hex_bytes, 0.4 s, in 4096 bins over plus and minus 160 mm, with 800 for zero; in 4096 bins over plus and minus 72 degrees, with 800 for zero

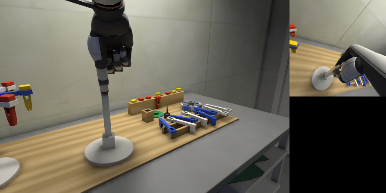R -113 114 487, -3 100 -1, -15 1 99, 2, tips 21 50 176, 22 83 177, 10 64 89, -15 61 79, -31 60 72. Base. Camera 329, 0 29 96, 100 2 0

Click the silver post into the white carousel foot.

7FD7F88477FD80080AFFF800800800800800800800800800800800800800800800800800800
